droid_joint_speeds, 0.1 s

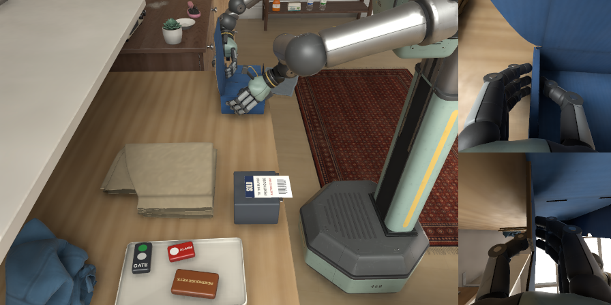R joints 79 50 -111 68 -25 54 -48, 620 -221 54, 5 84 -54, -100 5 -1, 0, tips 0 -8 142, 23 8 145, 0 7 145, -23 6 145. L joints 78 11 -109 100 -63 -67 -101, 588 -10 37, 77 -5 -63, -7 -100 0, 8, tips 0 13 144, 23 -13 146, 0 -13 145, -23 -12 145. Torso joints 726. Base. Camera 601 1086 721, 1 -77 -64, -100 1 -1

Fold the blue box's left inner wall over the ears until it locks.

[0.00, 0.01, 0.00, 0.01, 0.00, -0.01, 0.00, 1.00, 0.000, 0.000, 0.000, 0.000, 0.000, 0.000, 0.000, 0.000, 0.000, 0.000, 0.000, 0.000, 0.02, 0.10, 0.65, 0.19, -1.11, 0.60, 0.51, 0.93, 0.000, 0.024, 0.000, 0.000, -0.018, -0.001, 0.000, -0.016, 0.000, 0.000, -0.017, 0.005, 0.001, 0.000, 0.000, 0.00]
